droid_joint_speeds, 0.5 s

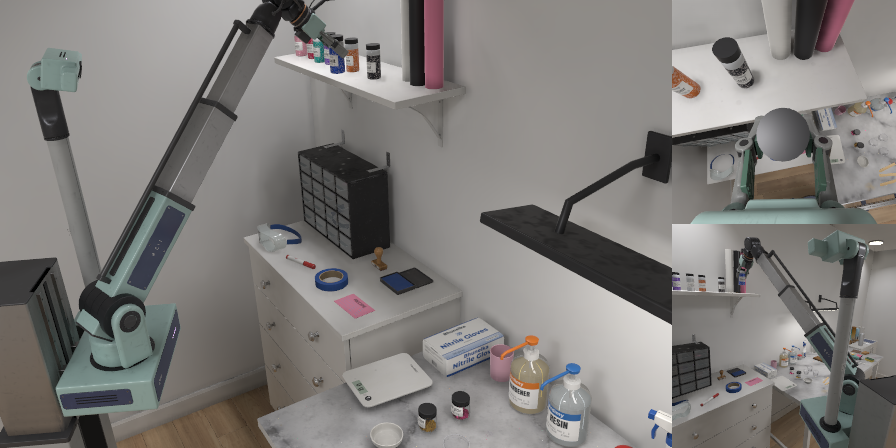R joints -42 136 235 213 -17 -94 17, 671 464 886, 68 20 -71, 29 -96 0, 40. Torso joints 700. Base. Camera 597 -1439 1258, 1 90 -43, 100 -5 -7

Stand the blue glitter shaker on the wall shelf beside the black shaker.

[-0.13, -0.08, 0.029, 0.030, 0.08, 0.10, -0.04, 0.62, 0.000, 0.000, 0.000, 0.000]
